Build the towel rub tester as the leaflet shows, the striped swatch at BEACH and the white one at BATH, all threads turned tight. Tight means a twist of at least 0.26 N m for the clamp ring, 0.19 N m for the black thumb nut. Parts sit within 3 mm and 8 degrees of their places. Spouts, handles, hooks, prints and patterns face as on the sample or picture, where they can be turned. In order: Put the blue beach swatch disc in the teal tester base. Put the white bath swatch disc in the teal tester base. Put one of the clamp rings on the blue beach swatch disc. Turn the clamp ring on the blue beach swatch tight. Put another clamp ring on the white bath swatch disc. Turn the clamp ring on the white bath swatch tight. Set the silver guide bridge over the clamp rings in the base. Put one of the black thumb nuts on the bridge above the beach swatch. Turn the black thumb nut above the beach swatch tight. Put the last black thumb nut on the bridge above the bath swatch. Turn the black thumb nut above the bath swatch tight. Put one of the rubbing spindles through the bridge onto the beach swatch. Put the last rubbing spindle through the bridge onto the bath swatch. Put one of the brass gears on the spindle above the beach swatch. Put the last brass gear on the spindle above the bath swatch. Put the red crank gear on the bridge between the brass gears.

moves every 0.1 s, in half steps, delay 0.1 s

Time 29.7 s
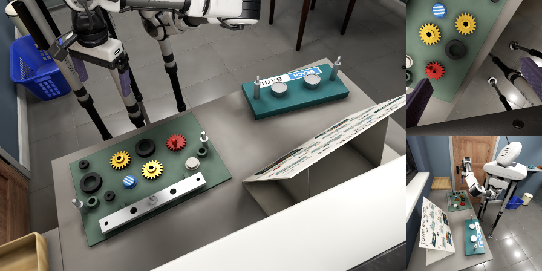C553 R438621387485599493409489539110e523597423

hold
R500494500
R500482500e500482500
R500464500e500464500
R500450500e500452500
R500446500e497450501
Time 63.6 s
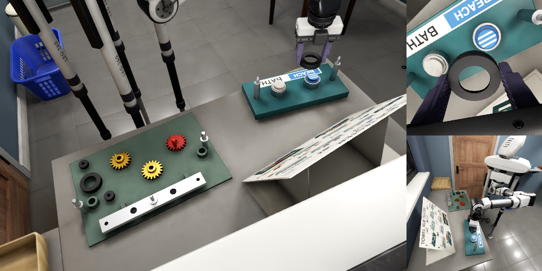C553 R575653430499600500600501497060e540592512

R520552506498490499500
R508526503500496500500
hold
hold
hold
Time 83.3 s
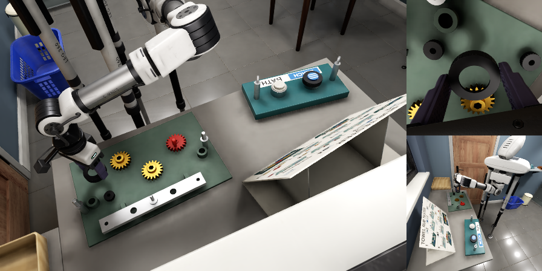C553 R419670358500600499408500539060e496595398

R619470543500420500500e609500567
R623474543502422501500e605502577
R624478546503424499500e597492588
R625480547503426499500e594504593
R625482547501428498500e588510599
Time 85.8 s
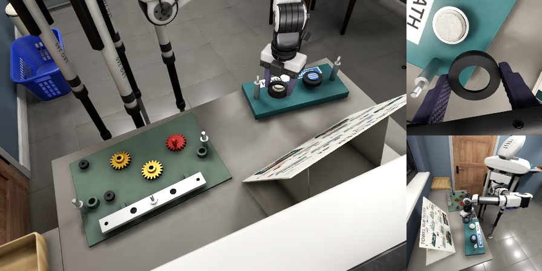C553 R550662415499600500585500447060e544593503

R514516551500454500500
R506512538500466500500
R499506519500482500500
R500502507
hold
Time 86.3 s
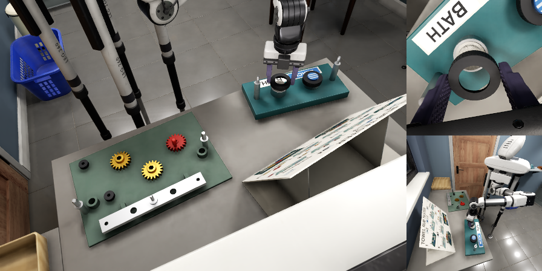C553 R552665424500600500597500476060e540591512

R500500500
R499502502500500500500
R500510510500494500500
R503520517500488500500
R503526517500490500500
R500526510500494500500
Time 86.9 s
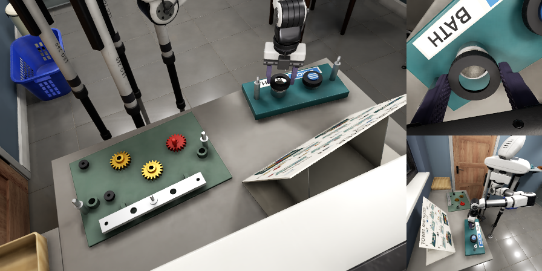C553 R552667427500600500598500481060e539591514

R499522504
R500518500
R501516498
R500514500500504500500
R500510500500530500500
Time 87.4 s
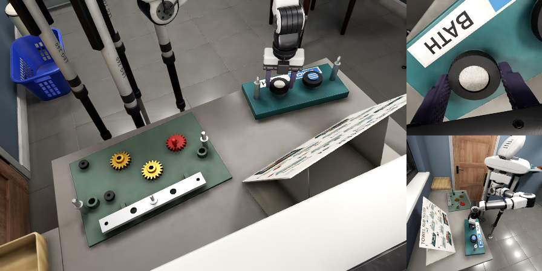C553 R552673428500600500599500483060e540593514

R501506498500560500500
R501506498500590500500e508528503
R501506498500612500500
R501506498500624500500
R501506498500626500500
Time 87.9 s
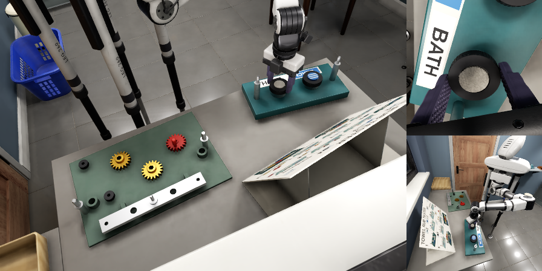C553 R553673428500600500564500423060e541598515

R501506498500624500500
R499508497500624500500
R499508497500624500500
R499508497502626501500e506530502
R499508497502626501500
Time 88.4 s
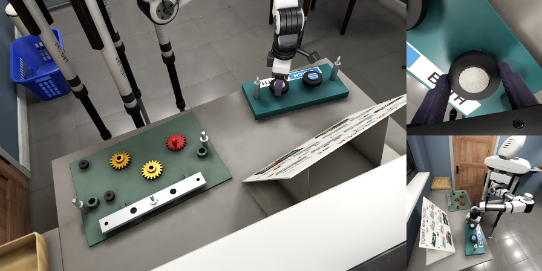C553 R553673427500600500461500408060e542603516

R499508497502626501500
R499508497500624500500
R497508498500624500500
R497508498500626500500
R497508498499626502500
